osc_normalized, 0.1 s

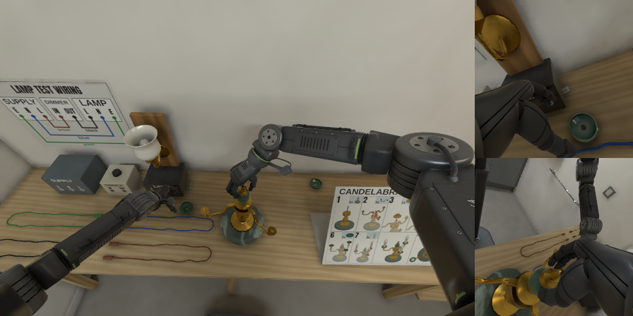R 469 4 1044, -1 -2 -100, -45 89 -2, 36, tips 13 15 104, 20 64 105, 5 64 105, -8 34 56, -18 33 50. L 514 268 881, 8 -30 -95, -96 -27 1, 70, tips 12 2 105, 20 -80 105, 5 -80 106, -8 -34 55, -18 -32 50. Base. Head 3 49. Camera 133 6 1583, 66 3 -75, 5 -100 0

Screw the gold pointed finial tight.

[0.000, 0.000, 0.000, 0.000, 0.000, 0.000, 0.13, -0.001, 0.014, 0.000, 0.000, -0.017, -0.001, 0.000, -0.013, 0.002, 0.000, 0.000, 0.000, 0.000, 0.000, 0.000, -0.001, -0.002, 0.001, 0.000, 0.000, 0.000, -0.72, 0.000, 0.000, 0.000, 0.000, 0.000, 0.000, 0.000, 0.000, 0.000, 0.000, 0.000, 0.000, 0.000, 0.000, 0.000, 0.000, 0.000, 0.000, 0.000, 0.000]
